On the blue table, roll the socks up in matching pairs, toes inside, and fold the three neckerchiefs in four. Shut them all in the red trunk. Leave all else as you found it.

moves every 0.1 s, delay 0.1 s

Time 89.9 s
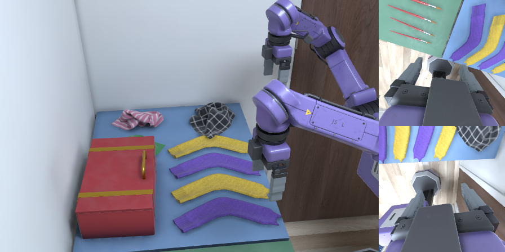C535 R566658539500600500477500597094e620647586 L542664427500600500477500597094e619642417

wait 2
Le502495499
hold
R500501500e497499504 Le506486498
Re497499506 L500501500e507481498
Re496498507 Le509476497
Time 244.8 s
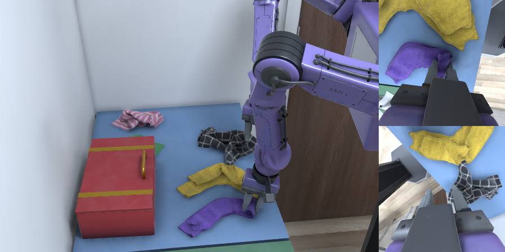C535 R551696511500600500408500539048e565577564 L541721461484599503597517482024e544587435

L496497503498496484503
L494496506499496484500e492505478
L496497504499496483500
L498497501499496480497
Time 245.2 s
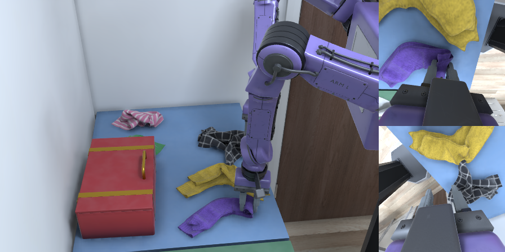C535 R552696512500600500408500539048e565577564 L539720463501600500599499486027e543587432

L498496499498496478500
L498495500498496478500
L498495501498496478500
L498495502498496478500
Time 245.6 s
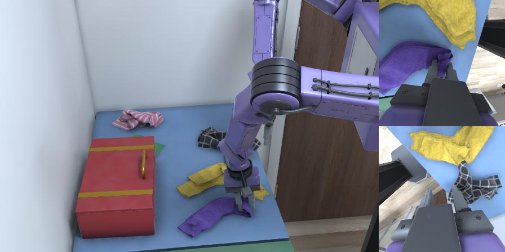C535 R551696511500600500408500539048e565577564 L539719462521598498597479491024e540595419

L497496501499495477500
L497497501499495477500
L497497501500495476500
L496497501500495476500
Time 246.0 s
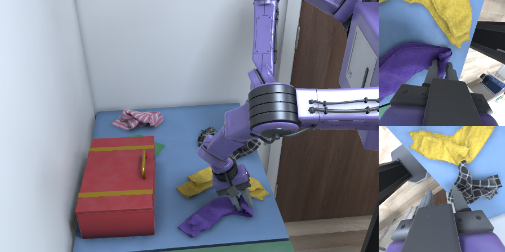C535 R551696511500600500408500539048e565577564 L538718463548588498588452497024e538608414

L496496501500494476500
L496496502500494477500
L495496502500494477500
L496496501500496480500
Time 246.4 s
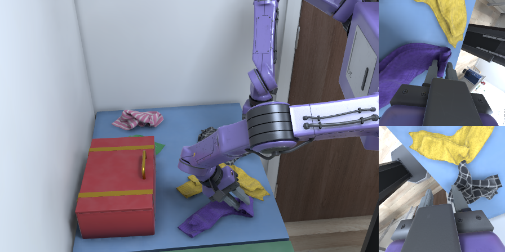C535 R551696511500600500408500539048e565577564 L536717463569573502573431502024e539619417

hold
hold
hold
hold
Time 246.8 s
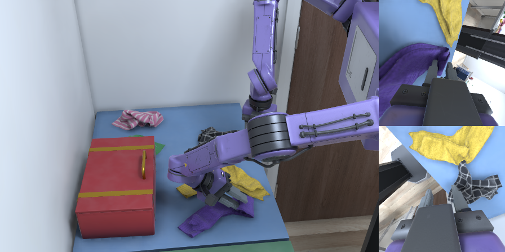C535 R551696511500600500408500539048e565577564 L535716463576564504564423503024e541625420

L500500500500500500500
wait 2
L496498501500500505503
L493496502500500510506
L489494503499500514500
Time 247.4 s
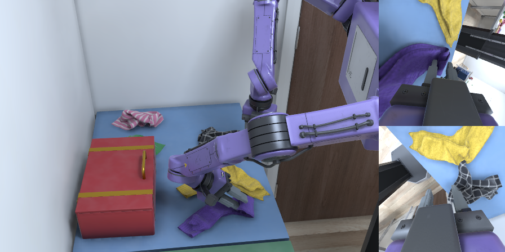C535 R551696511500600500408500539048e565577564 L535716464575566504566425503030e540623419

L489493503499500515500
L492493502500502517500e496471487
L496494500501505518500
L500494499502508519500
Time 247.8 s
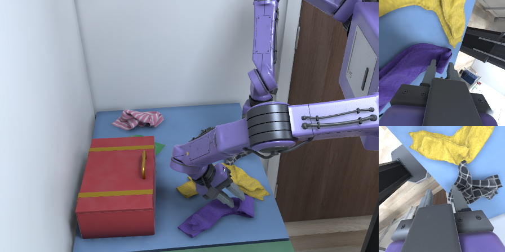C535 R551696511500600500408500539048e565577564 L532714464563578503578437503030e539614416

L501494499502509519503
L502494499501509518500
L501494499501508518500
L501493499501508518500
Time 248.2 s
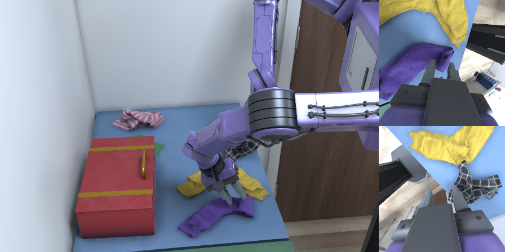C535 R551696511500600500408500539048e565577564 L532712464545589499589455494033e539603413

L501493498502509519500
L502493499502509519500
L502493499501508519500
L506496499502506520500
